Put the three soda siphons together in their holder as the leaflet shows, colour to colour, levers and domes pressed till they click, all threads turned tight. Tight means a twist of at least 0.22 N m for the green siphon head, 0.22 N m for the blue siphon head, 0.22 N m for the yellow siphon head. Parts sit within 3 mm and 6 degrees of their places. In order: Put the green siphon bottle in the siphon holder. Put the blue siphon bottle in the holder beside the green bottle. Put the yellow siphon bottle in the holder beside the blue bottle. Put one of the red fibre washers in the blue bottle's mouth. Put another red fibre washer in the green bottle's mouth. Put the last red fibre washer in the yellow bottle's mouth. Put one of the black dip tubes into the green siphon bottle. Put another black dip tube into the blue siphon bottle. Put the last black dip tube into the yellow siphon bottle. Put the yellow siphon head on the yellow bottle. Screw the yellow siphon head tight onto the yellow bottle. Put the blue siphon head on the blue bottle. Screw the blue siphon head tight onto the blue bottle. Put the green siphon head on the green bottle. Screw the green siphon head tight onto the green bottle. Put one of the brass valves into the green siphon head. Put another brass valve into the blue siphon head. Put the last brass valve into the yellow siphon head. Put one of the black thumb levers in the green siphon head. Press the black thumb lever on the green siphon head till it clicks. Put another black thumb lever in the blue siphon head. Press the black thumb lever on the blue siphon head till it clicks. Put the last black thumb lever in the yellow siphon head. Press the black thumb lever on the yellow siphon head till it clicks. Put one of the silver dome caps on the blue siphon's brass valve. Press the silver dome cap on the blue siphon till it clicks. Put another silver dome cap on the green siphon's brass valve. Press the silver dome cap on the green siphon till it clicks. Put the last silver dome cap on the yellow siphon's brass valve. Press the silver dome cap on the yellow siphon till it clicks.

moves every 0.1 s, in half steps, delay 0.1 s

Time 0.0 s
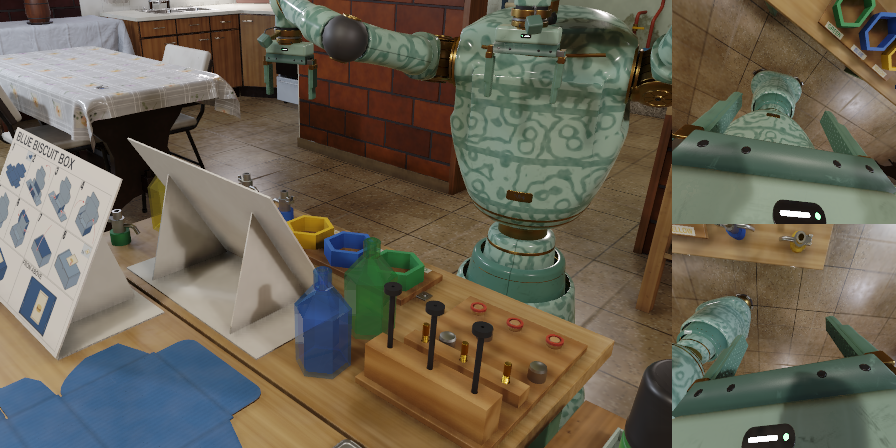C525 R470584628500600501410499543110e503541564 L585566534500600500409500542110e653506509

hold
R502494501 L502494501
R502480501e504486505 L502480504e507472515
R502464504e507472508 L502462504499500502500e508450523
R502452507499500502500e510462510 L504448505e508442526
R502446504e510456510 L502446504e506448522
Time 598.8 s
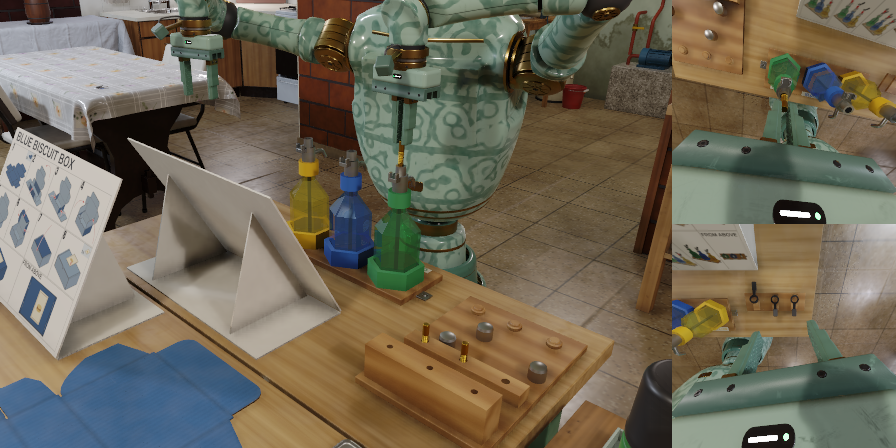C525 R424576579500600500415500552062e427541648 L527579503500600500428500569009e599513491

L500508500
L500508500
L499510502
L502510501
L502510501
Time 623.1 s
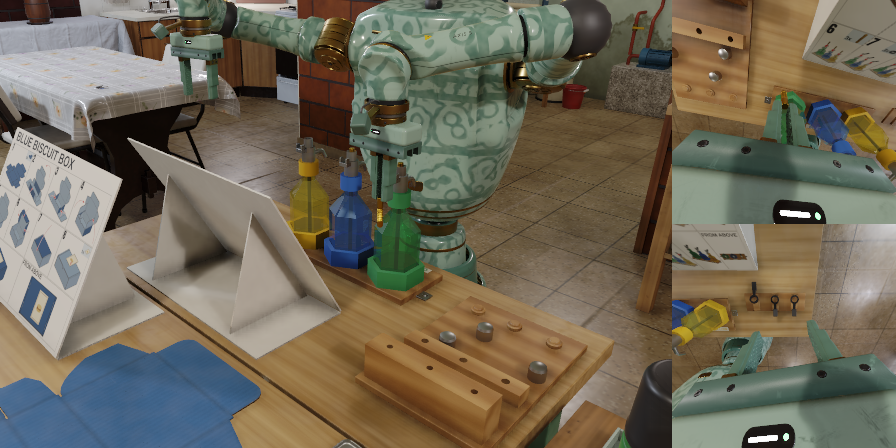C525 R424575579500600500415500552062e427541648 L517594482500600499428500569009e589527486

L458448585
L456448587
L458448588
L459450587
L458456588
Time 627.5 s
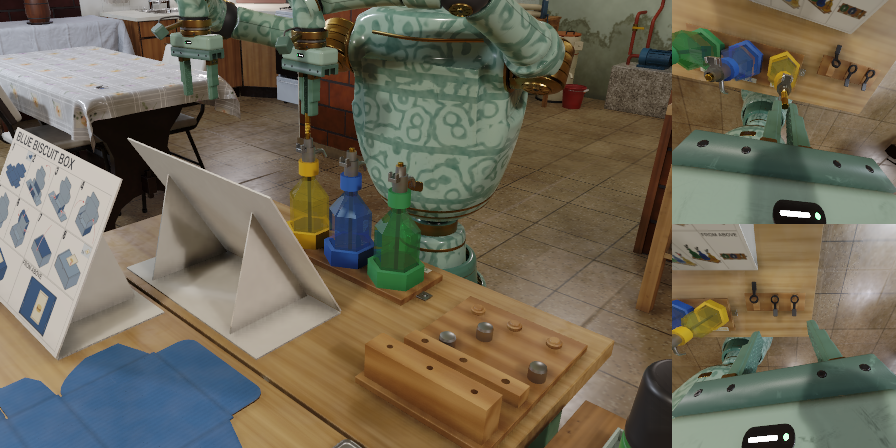C525 R424576579500600500415500552062e427541648 L485577546499600501428499569009e551514514

L495500496
L498500493502500501500
L500500493
L505500494
L507500498
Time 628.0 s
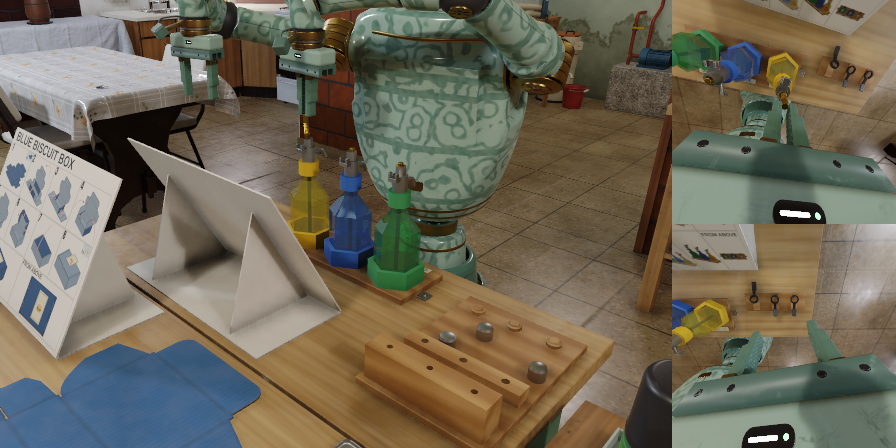C525 R424576579500600500415500552062e427541648 L484577545499600502428498569009e550514514

L507500500
L505500504
L502500507
L499500504
L497498500
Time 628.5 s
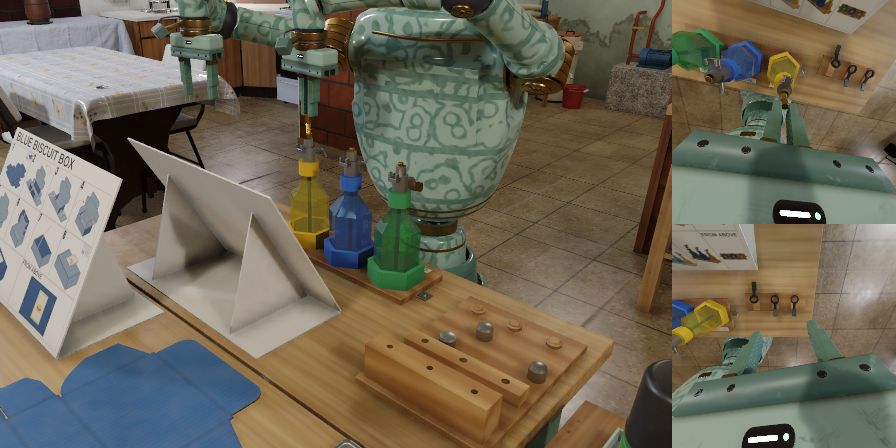C525 R424576579500600500415500552062e427541648 L485577545499600502428498569009e551514514

hold
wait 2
L502500501
L502504501
L500508500
L500508500
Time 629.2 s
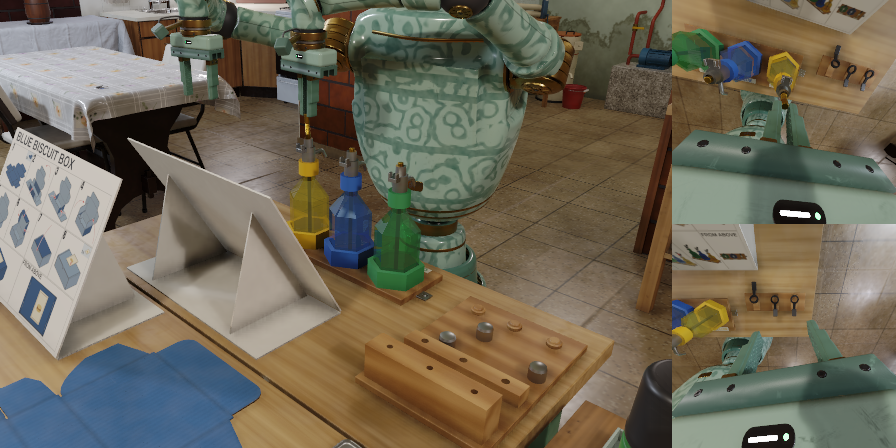C525 R424576579500600500415500552062e427541648 L484577545499600502428498569009e551514514

L502508501
L502508501
L502508501
L500508500
L500508500
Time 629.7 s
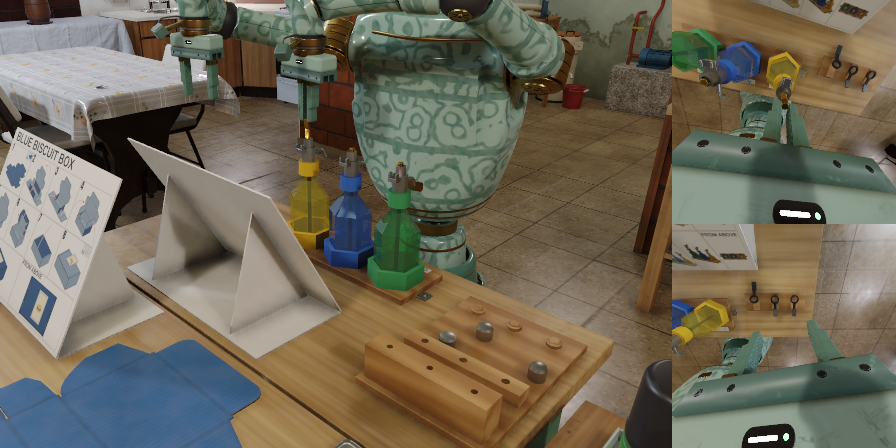C525 R424576579500600500415500552062e427541648 L484580545499600502428498569009e550516513

L500508500
L502508501
L500508500
L501508498
L501508498
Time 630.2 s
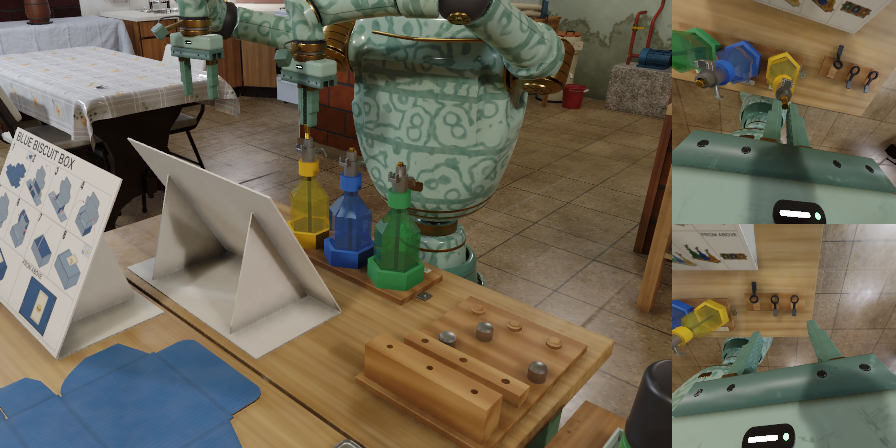C525 R424576579500600500415500552062e427541648 L484582545499600502428498569009e550517513

L500498500
hold
hold
hold
hold
hold
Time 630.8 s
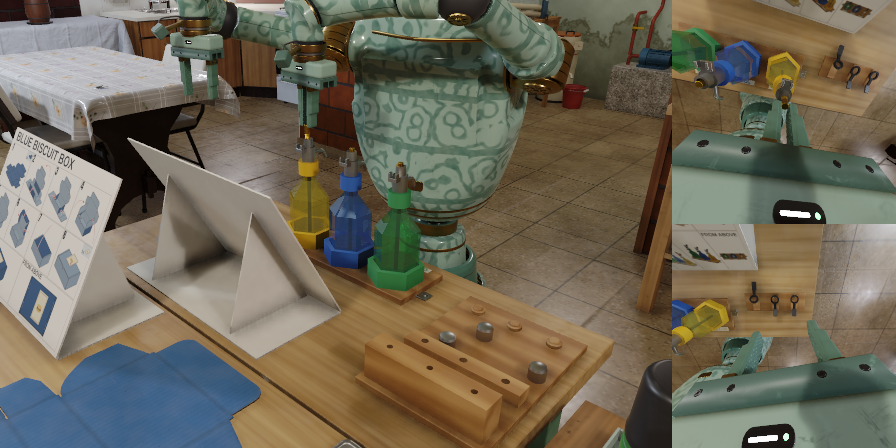C525 R424576579500600500415500552062e427541648 L484582545499600502428498569009e550517513

L500500500
L500504500
L501508498
L503508500
L500508500
L500510500
L500510500
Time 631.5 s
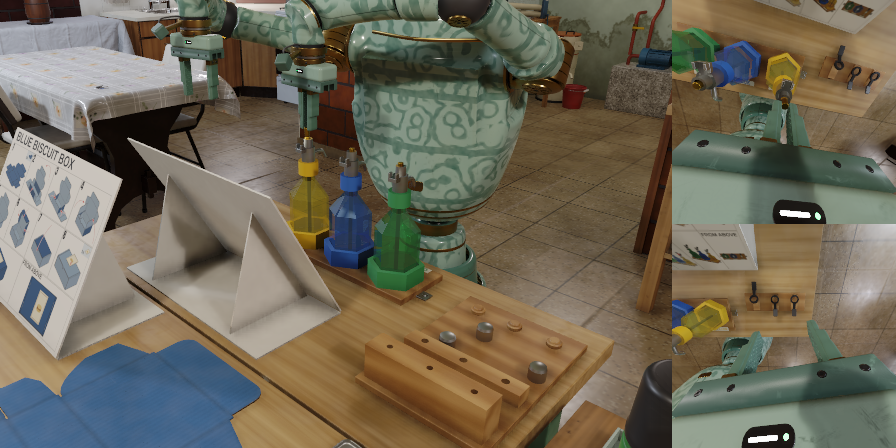C525 R424576579500600500415500552062e427541648 L484584545499600502428498569009e550518512

L502510501
L500510500
L500510500
L500508500
L500508500
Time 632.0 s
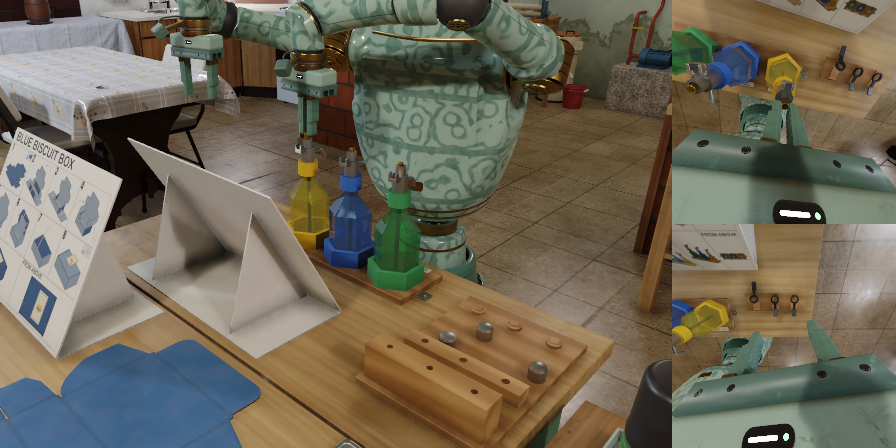C525 R424576579500600500415500552062e427541648 L484587545499600502428498569009e549519512

L500508500
hold
hold
L500500500500500500516
hold
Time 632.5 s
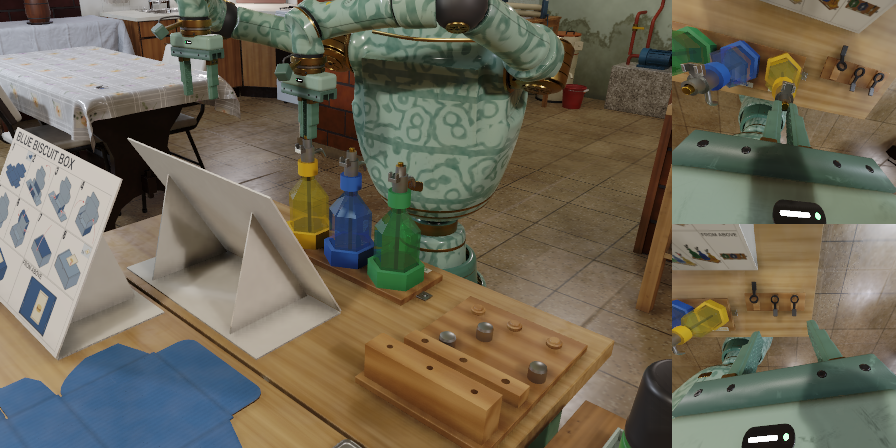C525 R424576579500600500415500552062e427541648 L484588545499600502428498569009e549520512

hold
hold
hold
hold
hold
